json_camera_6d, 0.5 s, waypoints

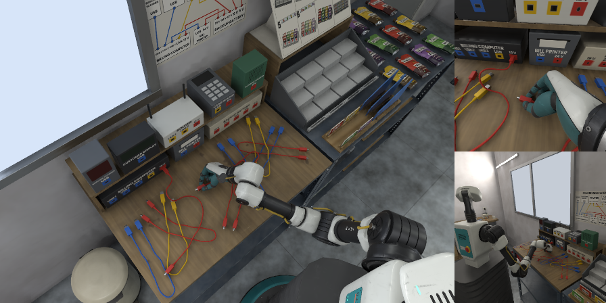R -88 123 1226, -53 65 54, -49 -76 42, 1, tips 16 34 124, 16 56 125, 7 44 71, -10 40 63, -21 40 57. Base. Camera 1967, 5 -50 -86
{"arm": {"position": [-0.088, 0.123, 1.226], "rotation": [-0.686, 0.045, -0.726, -0.494, -0.761, 0.420], "gripper": 0.001, "thumb": [0.016, 0.034, 0.124], "index": [0.016, 0.056, 0.125], "middle": [0.007, 0.044, 0.071], "ring": [-0.010, 0.040, 0.063], "little": [-0.021, 0.040, 0.057]}, "base": [0.000, 0.000, 0.000]}

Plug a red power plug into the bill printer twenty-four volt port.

{"arm": {"position": [-0.086, 0.105, 1.196], "rotation": [-0.688, 0.068, -0.723, -0.469, -0.801, 0.371], "gripper": 0.000, "thumb": [0.016, 0.045, 0.120], "index": [0.018, 0.045, 0.121], "middle": [0.007, 0.044, 0.066], "ring": [-0.010, 0.041, 0.058], "little": [-0.021, 0.040, 0.053]}, "base": [0.000, 0.000, -0.001]}
